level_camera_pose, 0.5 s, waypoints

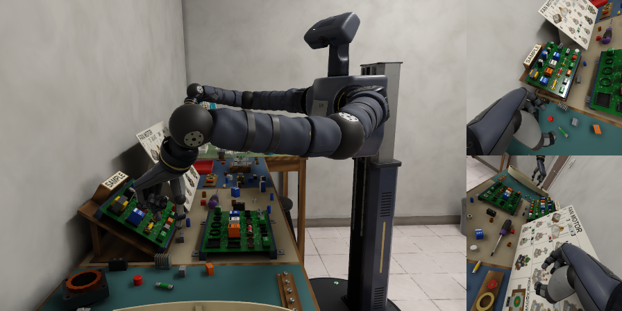R -188 209 1271, 0 100 -1, -36 0 -93, 16, tips 15 25 124, 15 68 125, 6 44 74, -10 40 66, -21 39 60. L -141 255 592, 0 100 1, 77 0 -63, 30, tips 15 -15 124, 15 -77 126, 6 -43 74, -10 -40 66, -21 -39 59. Base. Camera 401, -1 21 98, 100 3 0
R453552568500600499464500407016t500500500i500500500m500500500r500500500l500500500 L465564398500600501577500437030t500500500i500500500m500500500r500500500l500500500 B500500500

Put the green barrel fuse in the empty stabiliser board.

R453552567500600500464500407016t501500500r500501499 L461589391500600500593500464029r500499499 B500500499
